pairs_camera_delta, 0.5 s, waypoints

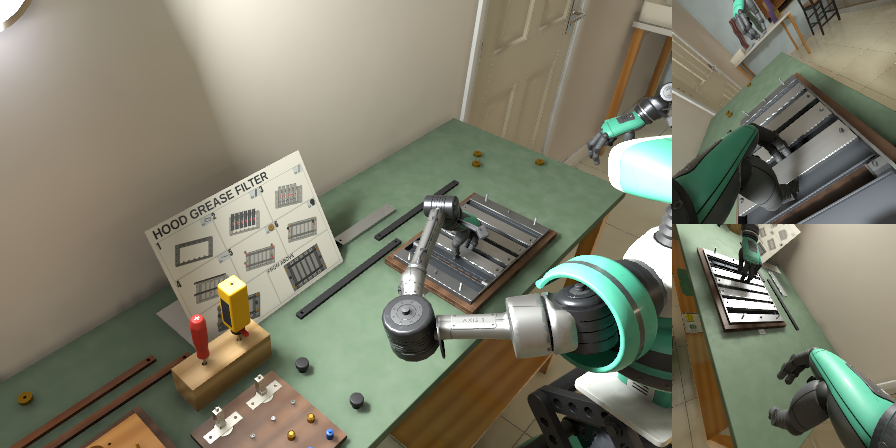R 734 -175 1583, -1 78 62, -99 -9 9, 40, tips 14 20 124, 24 74 126, 7 75 125, -10 40 66, -21 40 59. L 317 65 1464, 1 75 66, -70 47 -53, 34, tips 15 -22 124, 24 -71 125, 6 -71 125, -10 -43 56, -22 -42 51. Base. Camera 991, 1 -78 -62

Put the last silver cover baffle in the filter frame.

R: position x=+0 y=+0 z=+0 rotation rx=+0.0 ry=-0.3 rz=-0.1 grip=-1 thumb thumb_x=+0 thumb_y=+0 thumb_z=+0 index index_x=+0 index_y=+0 index_z=+0 middle middle_x=+0 middle_y=+0 middle_z=+1 ring ring_x=+0 ring_y=+0 ring_z=+0 little little_x=-1 little_y=+0 little_z=-1 | L: position x=-23 y=-43 z=-17 rotation rx=+0.0 ry=-7.1 rz=-5.6 grip=+5 thumb thumb_x=+0 thumb_y=+2 thumb_z=+0 index index_x=+0 index_y=-2 index_z=+0 middle middle_x=+0 middle_y=-3 middle_z=+0 ring ring_x=+0 ring_y=+1 ring_z=+4 little little_x=+0 little_y=+2 little_z=+2 | base forward=+0 left=+0 turn_left=+0.0
